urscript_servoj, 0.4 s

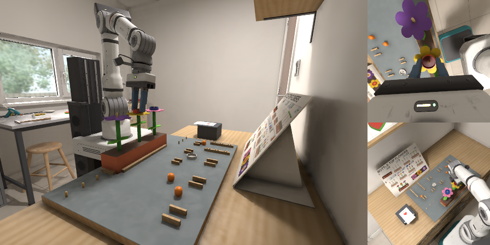R joints 25 -7 126 -9 60 -96, 352 -174 201, -4 -14 -99, -96 26 0, 36. Torso joints 397. Camera 748 -665 281, -39 90 -21, 91 40 2
servoj([0.4440, -0.1182, 2.1963, -0.1631, 1.0418, -1.6672])
rq_move(171)
set_torso([0.397])

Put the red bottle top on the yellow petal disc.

servoj([0.4424, -0.1159, 2.2021, -0.1640, 1.0336, -1.6645])
rq_move(185)
